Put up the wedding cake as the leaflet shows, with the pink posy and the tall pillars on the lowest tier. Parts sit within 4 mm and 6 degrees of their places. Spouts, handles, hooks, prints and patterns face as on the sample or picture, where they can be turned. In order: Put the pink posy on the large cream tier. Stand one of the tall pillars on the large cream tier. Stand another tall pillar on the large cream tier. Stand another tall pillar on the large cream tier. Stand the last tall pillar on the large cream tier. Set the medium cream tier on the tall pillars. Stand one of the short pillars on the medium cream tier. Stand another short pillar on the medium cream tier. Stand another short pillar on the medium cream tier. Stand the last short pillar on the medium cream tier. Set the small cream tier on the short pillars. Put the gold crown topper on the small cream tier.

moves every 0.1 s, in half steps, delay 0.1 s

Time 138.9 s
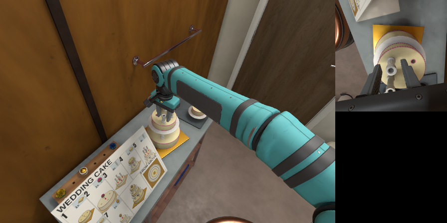C546 R503638378500600500418500557039

R495448496
R472436491503500501500
R442436479506500501500
R407454472510500500500
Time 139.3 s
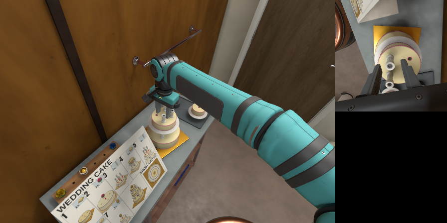C546 R500629377500600501418499557039

R383474464512500499500
R368488460513500501500
R362494459513500501500
R361494457513500501500
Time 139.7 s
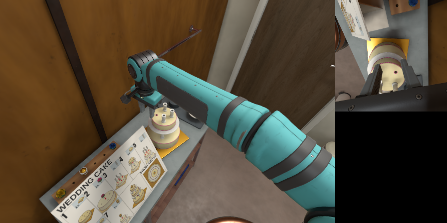C546 R477626371501600509418495557039

R361496457513500501500
R361496457514500503500
R363498456514502503500
R366500449513502501500
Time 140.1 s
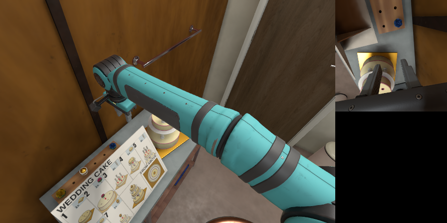C546 R455626364500599517418491557039

R370508441512500499500
R378516431511500498500
R387526420511500498500
R401534410509500496500
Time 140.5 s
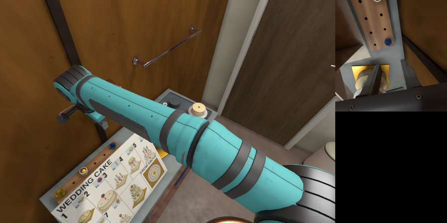C546 R438628355502598522418489556039

R414544401508500494500
R430554393506500491500
R443560386505500489500
R457566382504502488500
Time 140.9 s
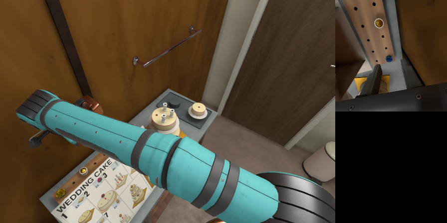C546 R425637339506596526418490556039

R468570380502502489500
R475572380501502487500
R479572379501500487500
R480570381501500487500
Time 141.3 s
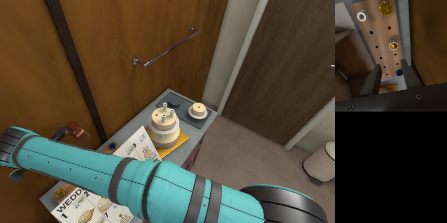C546 R419650317514595528418496557039

R484570386501500487500
R488564410
R492558438500500493500
R498538468
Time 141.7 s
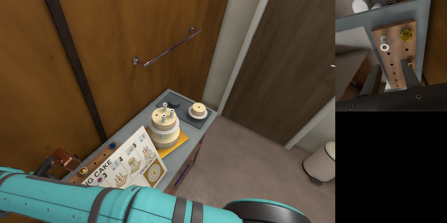C546 R417659304519594529418499557039

R500520486
hold
hold
hold
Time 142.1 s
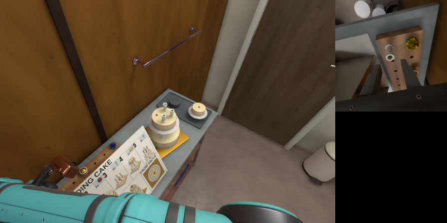C546 R417662302520594528418500557039

hold
hold
hold
R503496505
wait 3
